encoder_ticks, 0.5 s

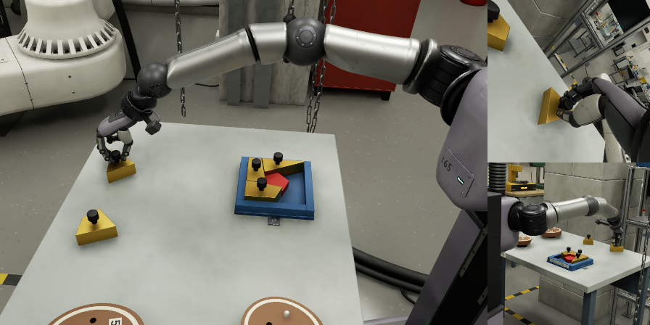R joints 104 24 31 40 -44 -34 9, 713 -278 44, 0 0 -100, 99 -11 0, 8, tips 13 29 103, 20 51 106, 5 48 105, -8 32 50. Torso joints 767. Base. Camera 596 491 637, -16 -76 -63, -98 18 4
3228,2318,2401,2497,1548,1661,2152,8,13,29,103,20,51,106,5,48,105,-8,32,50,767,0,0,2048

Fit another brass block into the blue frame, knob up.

3276,2333,2420,2508,1558,1618,2104,0,14,43,98,19,45,104,4,43,102,-8,32,49,767,0,0,2048
